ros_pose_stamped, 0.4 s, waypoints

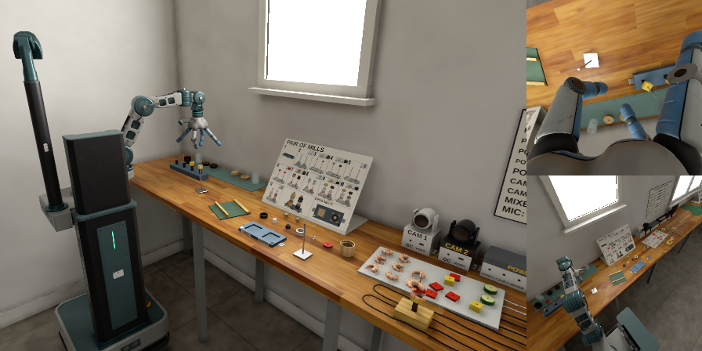R -35 -575 1098, 0 0 -100, 56 -83 0, 38, tips 0 -28 158, 124 0 139, 0 29 157, -124 0 138. Base. Camera -1620 412 1558, 69 -65 -33, -68 -73 2
pose: {position: {x: -0.0354, y: -0.5749, z: 1.0982}, orientation: {x: 0.957, y: 0.291, z: 0.002, w: 0.000}}
gripper: {position: 0.0381}
thumb: {thumb_x: 0.0000, thumb_y: -0.0284, thumb_z: 0.1578}
index: {index_x: 0.1236, index_y: 0.0000, index_z: 0.1385}
middle: {middle_x: 0.0000, middle_y: 0.0287, middle_z: 0.1575}
ring: {ring_x: -0.1238, ring_y: 0.0000, ring_z: 0.1384}
base: {forward: 0.0000, left: 0.0000, turn_left: 0.000}

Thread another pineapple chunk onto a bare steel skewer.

pose: {position: {x: -0.0358, y: -0.5748, z: 1.0980}, orientation: {x: 0.957, y: 0.291, z: 0.002, w: 0.000}}
gripper: {position: 0.0384}
thumb: {thumb_x: 0.0000, thumb_y: -0.0283, thumb_z: 0.1578}
index: {index_x: 0.1235, index_y: 0.0000, index_z: 0.1387}
middle: {middle_x: 0.0000, middle_y: 0.0289, middle_z: 0.1576}
ring: {ring_x: -0.1239, ring_y: 0.0000, ring_z: 0.1380}
base: {forward: -0.0642, left: -0.0002, turn_left: 0.005}
